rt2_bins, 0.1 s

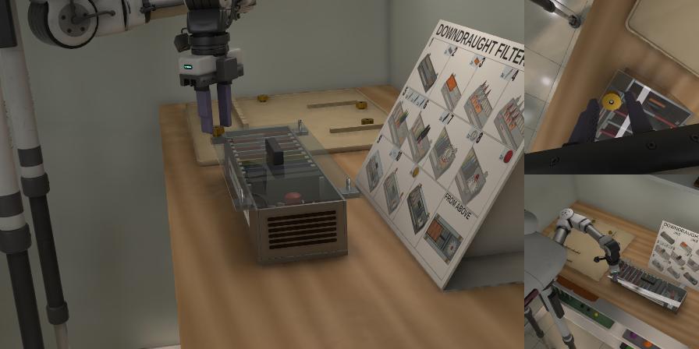R 495 -218 907, 1 0 -100, 73 68 0, 36. Base. Camera 393 -1544 1232, 12 94 -30, 99 -15 -6

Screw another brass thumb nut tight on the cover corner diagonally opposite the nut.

0 129 129 135 128 128 128 171 128 128 128
